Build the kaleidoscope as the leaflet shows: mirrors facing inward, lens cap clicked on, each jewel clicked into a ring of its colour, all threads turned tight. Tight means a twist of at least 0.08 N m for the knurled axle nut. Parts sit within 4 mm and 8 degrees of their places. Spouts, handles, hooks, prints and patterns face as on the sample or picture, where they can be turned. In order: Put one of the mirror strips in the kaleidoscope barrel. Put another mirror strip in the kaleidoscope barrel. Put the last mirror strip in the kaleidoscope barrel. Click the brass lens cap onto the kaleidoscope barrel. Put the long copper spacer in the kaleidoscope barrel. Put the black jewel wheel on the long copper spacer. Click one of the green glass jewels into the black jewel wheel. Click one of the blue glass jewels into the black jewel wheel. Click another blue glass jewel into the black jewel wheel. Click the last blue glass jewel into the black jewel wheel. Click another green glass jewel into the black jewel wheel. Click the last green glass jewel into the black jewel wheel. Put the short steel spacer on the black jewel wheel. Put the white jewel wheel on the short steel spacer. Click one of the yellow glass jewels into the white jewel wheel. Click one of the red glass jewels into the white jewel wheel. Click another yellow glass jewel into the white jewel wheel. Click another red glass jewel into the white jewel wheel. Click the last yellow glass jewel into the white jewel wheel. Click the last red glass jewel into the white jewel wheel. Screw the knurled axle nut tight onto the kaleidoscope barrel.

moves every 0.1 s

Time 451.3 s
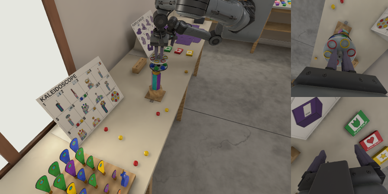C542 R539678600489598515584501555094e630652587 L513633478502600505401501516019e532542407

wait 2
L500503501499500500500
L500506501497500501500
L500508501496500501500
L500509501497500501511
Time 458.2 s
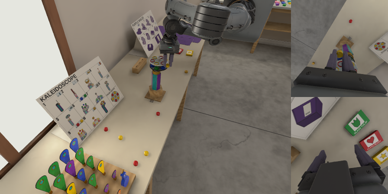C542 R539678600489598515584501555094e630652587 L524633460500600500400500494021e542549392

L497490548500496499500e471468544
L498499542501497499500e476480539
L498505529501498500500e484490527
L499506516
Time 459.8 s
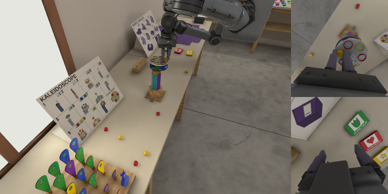C542 R539678600489598515584501555094e630652587 L523637479500600500401500488021e529542411

L501506499
L501508499
hold
hold
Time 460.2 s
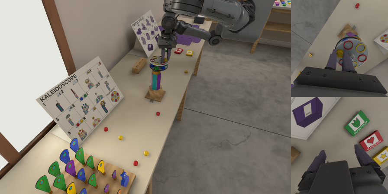C542 R539678600489598515584501555094e630652587 L523638479499600500401499488021e529542411

hold
L501503499
L501500499500500499510
L500499500500500500509
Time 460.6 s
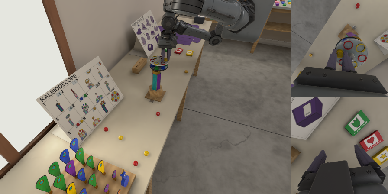C542 R539678600489598515584501555094e630652587 L523638479500600501401500488021e529542411

hold
hold
hold
hold
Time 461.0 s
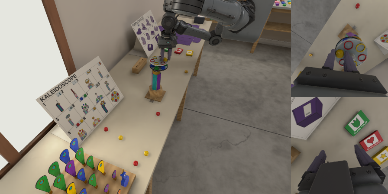C542 R539678600489598515584501555094e630652587 L523637479500600500401500488030e529542411

L500499500
L500492500
L500483499
L499472495500501499500e511488492
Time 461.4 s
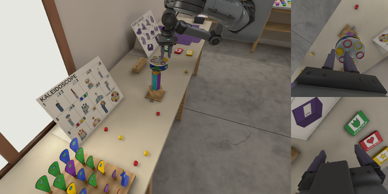C542 R539678600489598515584501555094e630652587 L523632479500600500401500488030e531541410

L498466489500503499508e516488486
L495475474500507500500e520501474
L493491461499510500500e521516465
L492511459499512500500e518526467
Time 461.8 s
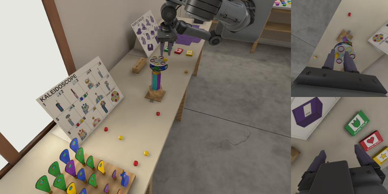C542 R539678600489598515584501555094e630652587 L520624466500600500400500500030e539541399

L492527463500513500500e516530472
L494537469500512500500
L495541474499512500500
L496543476499512501500
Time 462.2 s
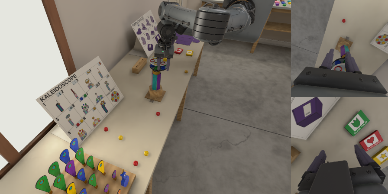C542 R539678600489598515584501555094e630652587 L518638454501600500401501517038e544554389

L495544476500512501500
L495544476500512500500e511530486
L495543476500511500500e511529488
L496543475500511501500e511522491
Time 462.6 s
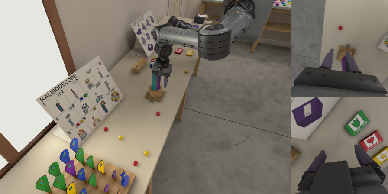C542 R539678600489598515584501555094e630652587 L515660442501600500407501536038e549567383

L495542476500512501500e509516493
Re499501501 L495542476500512501500e508514495
L495542476500512501500e505511498
Re500498500 L496541477500511500500e502509499
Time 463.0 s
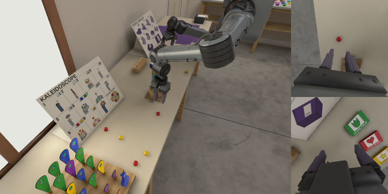C542 R539678600489598515584501555094e630652587 L513679432500600500415500552038e552573381

L496537480500510500500e499508501
L497528484500508501500e498504501
L497518490500505501500e500503501
L499508496
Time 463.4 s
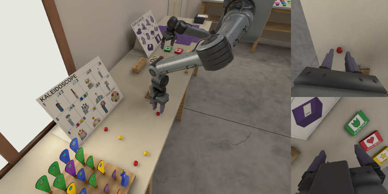C542 R539678600489598515584501555094e630652587 L512690426500600500420500561038e551575382

L501503499500501500500
hold
hold
L499507500
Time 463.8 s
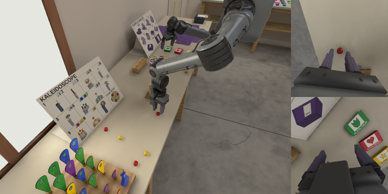C542 R539678600489598515584501555094e630652587 L512691426500600500421500561038e551576382

L499514501
L500514501
L500510500
L500505500
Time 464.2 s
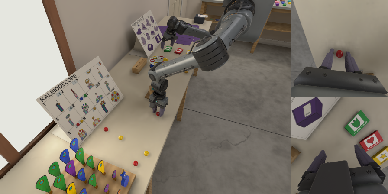C542 R539678600489598515584501555094e630652587 L512696426500600500421500561038e548577384

hold
hold
L500500500500500500463
hold
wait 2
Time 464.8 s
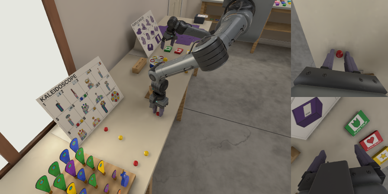C542 R539678600489598515584501555094e630652587 L512696426500600500421500561034e548577384

hold
hold
L500499500
L500492501
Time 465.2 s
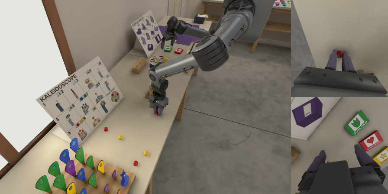C542 R539678600489598515584501555094e630652587 L512696426500600500421500561020e548577384

L500483504
L502471510500502500500
L503462517500504500500
L503457521500505500500
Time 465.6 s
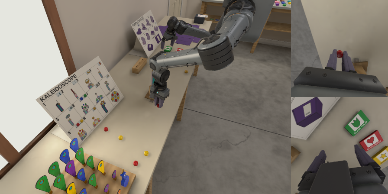C542 R539678600489598515584501555094e630652587 L513682431499600500424500564020e552575382

L503455523500505499500
L504455523500504499500
L504455523500504499500
L503454523500505499500
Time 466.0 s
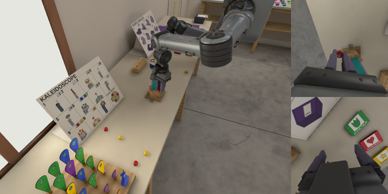C542 R539678600489598515584501555094e630652587 L514661441500600500428500570020e551572382

L503456523500505500500
Re500500500 L503466519500504500500e488484508
L502476514500503499500e490479509
L501478511e493479506
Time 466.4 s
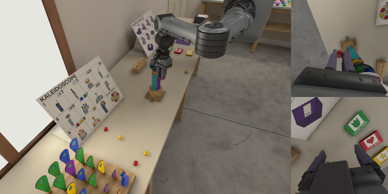C542 R539678600489598515584501555094e630652587 L515647449500600500432500574020e547566385

L502480509500502500500e495481507
L502477512500503500500e494479508
L503467520500504500500e490473513
L504466529500504500500e486465520
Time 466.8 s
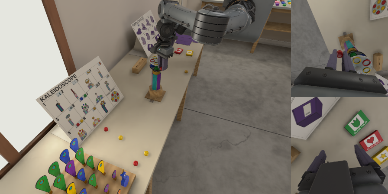C542 R539678600489598515584501555094e630652587 L517635456499600500436499577020e544556388

L506477537500504499500e481464529
L506490537500504499500e480472531
L504500528500503500500
L502505517501502500500
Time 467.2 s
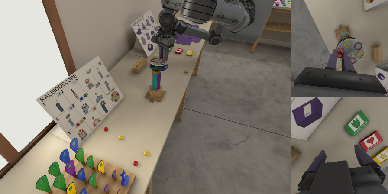C542 R539678600489598515584501555094e630652587 L519631470500600499440500580020e536544401

L501505507
L500503501
hold
hold
hold
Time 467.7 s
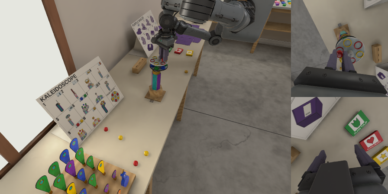C542 R539678600489598515584501555094e630652587 L519633471500600500440500580020e535544402

L499505500
L499510499
L499511499
L499509500
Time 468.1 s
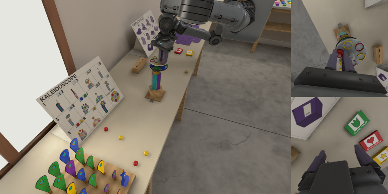C542 R539678600489598515584501555094e630652587 L519636470500600500440500580020e534545402

L501507500
L502506500
L502507500
L503508500
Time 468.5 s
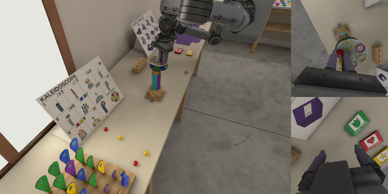C542 R539678600489598515584501555094e630652587 L519637471499600501440499580021e534546402

L503508499
hold
hold
L502503499
L502500500499500499510
